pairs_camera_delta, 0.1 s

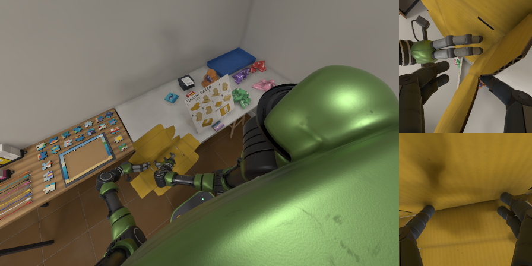R -249 177 944, -47 -13 88, -80 48 -35, 101, tips 0 -59 146, 12 61 146, -12 58 146. L -340 187 863, 81 -19 56, -59 -24 77, 46, tips 0 31 145, 12 -33 146, -12 -33 146. Base. Camera 925, 0 -50 -86

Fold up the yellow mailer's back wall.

R: position x=+0 y=+1 z=+4 rotation rx=-0.4 ry=-0.2 rz=+0.0 grip=-2 thumb thumb_x=+0 thumb_y=+0 thumb_z=-1 index index_x=+0 index_y=-3 index_z=+0 middle middle_x=+0 middle_y=+0 middle_z=+0 | L: position x=+4 y=+6 z=+0 rotation rx=+0.8 ry=+0.4 rz=+0.7 grip=-4 thumb thumb_x=+0 thumb_y=-3 thumb_z=-1 index index_x=+0 index_y=+0 index_z=+0 middle middle_x=+0 middle_y=+0 middle_z=+0 | base forward=+0 left=+0 turn_left=+0.0
